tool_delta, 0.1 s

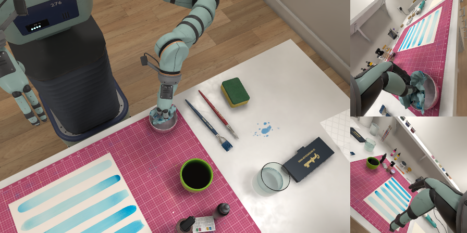R -255 489 280, 0 100 0, 52 0 -85, 81, tips 13 -10 103, 18 89 104, 3 90 105. L 4 760 400, 0 100 0, 7 0 100, 0, tips 13 -29 105, 19 -41 105, 3 -40 105. Camera 1579, 5 89 45, 100 -5 0

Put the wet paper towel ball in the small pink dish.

R500500500 L500501526t501495499i499503499m500502499
